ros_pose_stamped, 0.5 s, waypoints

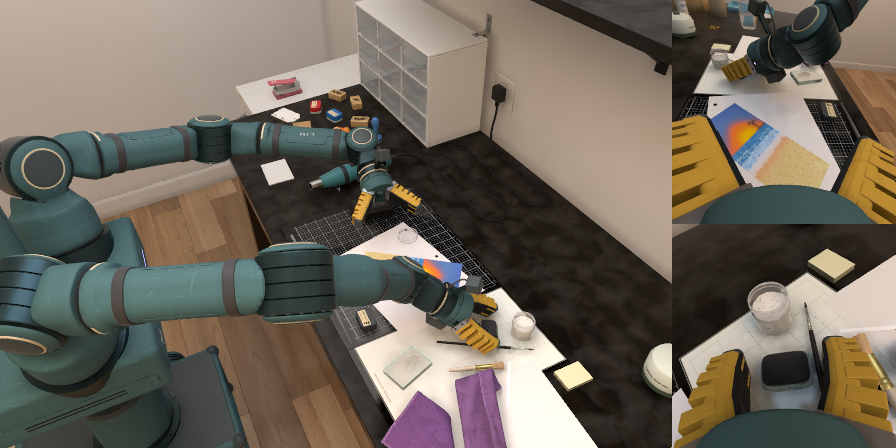R 739 -297 788, 69 -44 -57, -54 -84 0, 59. L 670 -29 878, -14 -93 -33, -99 15 0, 87. Camera 296 -803 1631, 24 71 -66, 92 -39 -9
right_pose: {position: {x: 0.7389, y: -0.2970, z: 0.7884}, orientation: {x: 0.851, y: -0.251, z: 0.442, w: 0.130}}
right_gripper: {position: 0.0591}
left_pose: {position: {x: 0.6701, y: -0.0293, z: 0.8776}, orientation: {x: 0.532, y: -0.619, z: 0.379, w: 0.437}}
left_gripper: {position: 0.0872}

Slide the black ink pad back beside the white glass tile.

right_pose: {position: {x: 0.7361, y: -0.2953, z: 0.8082}, orientation: {x: 0.851, y: -0.251, z: 0.443, w: 0.130}}
right_gripper: {position: 0.0630}
left_pose: {position: {x: 0.6702, y: -0.0293, z: 0.8776}, orientation: {x: 0.532, y: -0.619, z: 0.379, w: 0.437}}
